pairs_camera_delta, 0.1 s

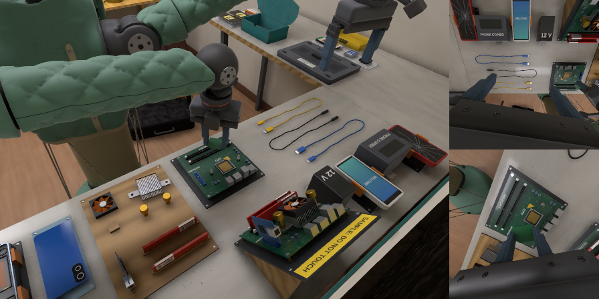R -23 -20 681, -3 70 72, 98 17 -12, 37. L 272 -200 596, -3 70 71, -92 26 -29, 110. Camera 583, 3 -70 -71

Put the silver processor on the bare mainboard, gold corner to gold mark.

R: position x=+1 y=-7 z=-7 rotation rx=+0.0 ry=-0.1 rz=+0.1 grip=-3 | L: position x=+0 y=+0 z=+0 rotation rx=+0.0 ry=+0.0 rz=+0.1
